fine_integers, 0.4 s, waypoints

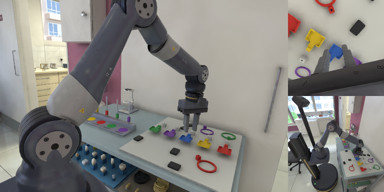R 533 -174 95, 0 0 -100, -80 60 0, 31. Base. Camera -121 -366 383, 81 53 -24, 55 -83 4
53255,-17387,9488,-14083,28060,17,3121,0,0,0

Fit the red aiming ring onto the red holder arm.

47175,-23463,6832,-15153,27520,-46,3121,1,2,0
